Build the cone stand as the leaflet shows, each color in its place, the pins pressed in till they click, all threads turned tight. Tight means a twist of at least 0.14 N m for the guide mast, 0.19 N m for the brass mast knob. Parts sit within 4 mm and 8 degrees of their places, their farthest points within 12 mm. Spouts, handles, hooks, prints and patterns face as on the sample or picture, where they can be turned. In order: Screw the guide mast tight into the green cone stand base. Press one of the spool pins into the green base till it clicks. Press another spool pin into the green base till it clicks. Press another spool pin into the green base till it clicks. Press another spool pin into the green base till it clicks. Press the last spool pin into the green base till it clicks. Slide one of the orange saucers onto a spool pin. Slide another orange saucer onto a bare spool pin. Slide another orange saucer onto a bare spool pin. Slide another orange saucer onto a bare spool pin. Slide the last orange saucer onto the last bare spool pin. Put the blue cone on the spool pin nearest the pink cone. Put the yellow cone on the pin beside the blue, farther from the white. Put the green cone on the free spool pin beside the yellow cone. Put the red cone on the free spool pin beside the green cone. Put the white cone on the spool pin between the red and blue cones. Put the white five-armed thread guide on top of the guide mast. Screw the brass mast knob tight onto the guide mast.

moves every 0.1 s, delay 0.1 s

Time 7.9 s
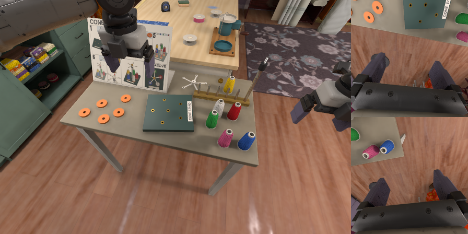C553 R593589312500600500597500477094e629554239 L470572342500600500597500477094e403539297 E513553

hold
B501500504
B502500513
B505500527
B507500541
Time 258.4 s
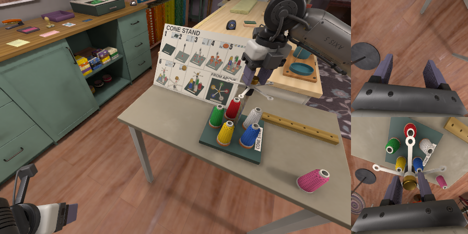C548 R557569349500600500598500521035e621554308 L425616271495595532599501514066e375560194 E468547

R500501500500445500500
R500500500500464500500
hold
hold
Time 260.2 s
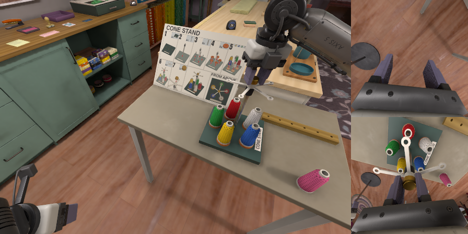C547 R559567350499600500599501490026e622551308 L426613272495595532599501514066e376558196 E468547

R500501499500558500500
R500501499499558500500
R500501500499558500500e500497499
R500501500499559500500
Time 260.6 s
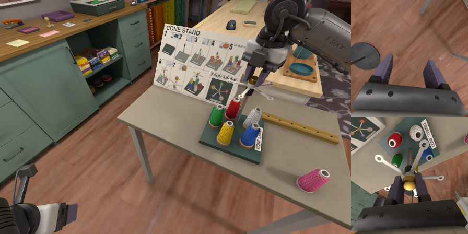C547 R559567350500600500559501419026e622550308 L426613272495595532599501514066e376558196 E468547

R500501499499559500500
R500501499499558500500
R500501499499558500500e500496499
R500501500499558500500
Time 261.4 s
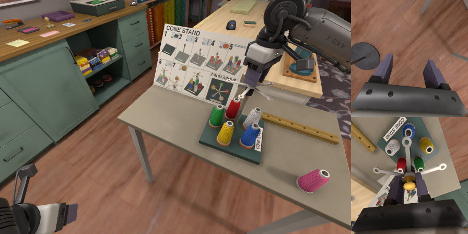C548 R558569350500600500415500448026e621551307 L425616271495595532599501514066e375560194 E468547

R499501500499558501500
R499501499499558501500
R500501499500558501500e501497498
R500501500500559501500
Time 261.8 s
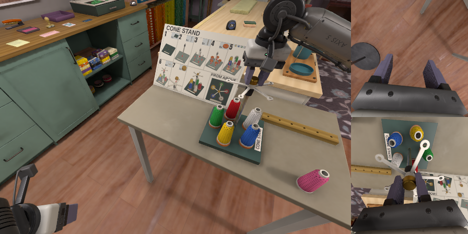C548 R557569350500600500404500529026e621550306 L425616271495595532599501514066e375560194 E468547

R500501500500559501500
R499501500500558500500
R499501500500558500500e501496498
R500501500500558500500
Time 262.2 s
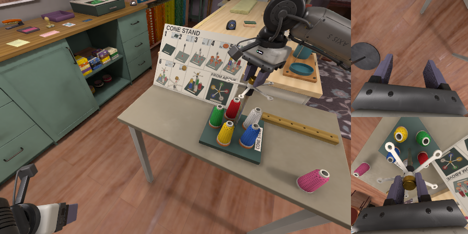C548 R557569350500600500457500590026e621549306 L425616271495595532599501514066e375560194 E468547

R500501499500554500500
R500501500500535500500
R500501500500515500500
hold
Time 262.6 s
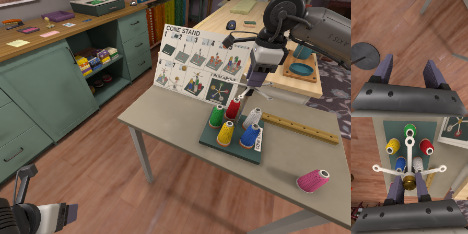C548 R557570350500600500525500597026e622548305 L425616271495595532599501514066e375560194 E468547

hold
R500501500500501500515
hold
hold
hold
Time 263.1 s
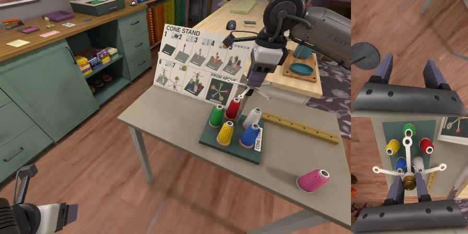C548 R557570350500600500527500596028e622548305 L425616271495595532599501514066e375560194 E468547

hold
hold
R500498500
R500493500
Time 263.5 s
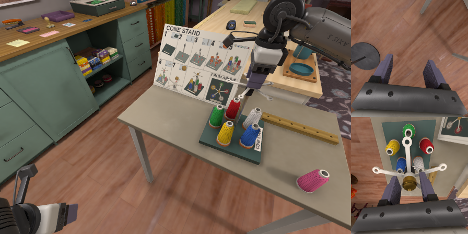C548 R557570350500600500528500596041e622548305 L425616271495595532599501514066e375560194 E468547

R500486499
R500477494
R501471488e499487495
R503472477
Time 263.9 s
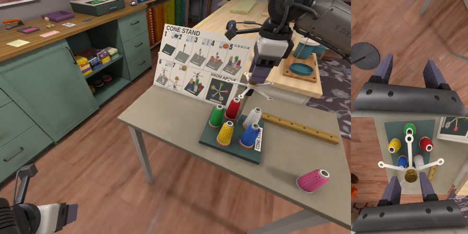C548 R558563348500600500528500596041e621546305 L425616271495595532599501514066e375560194 E468547

R505476469
R504482468e511489485
R503487473e511479479
R503495481e509481481
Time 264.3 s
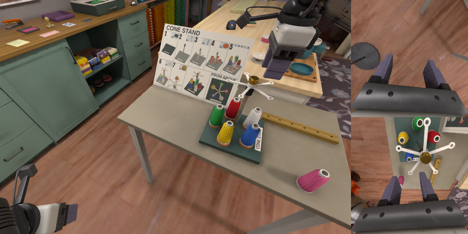C548 R559553336500600500528500596041e624542301 L425616271495595532599501514066e375560194 E468547

R502501489e506490488
R501503495e503497495
Re501499498
hold
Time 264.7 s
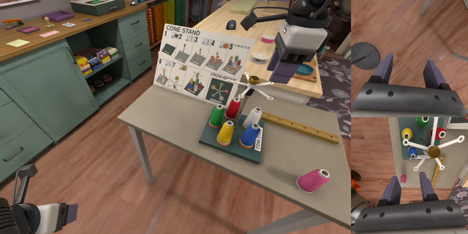C548 R560553332500600500528500596041e627537295 L425616271495595532599501514066e375560194 E468547

hold
hold
hold
hold
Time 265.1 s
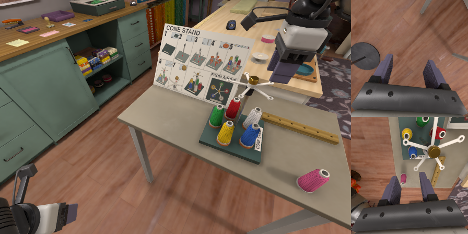C547 R561551333500600500529500596041e628534295 L426613272495595532599501514066e376558196 E468547

hold
hold
hold
hold
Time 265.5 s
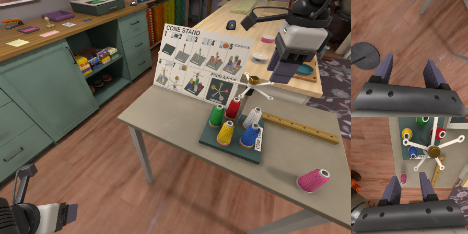C547 R561551333500600500529500596041e628534295 L426613272495595532599501514066e376558196 E468547

done
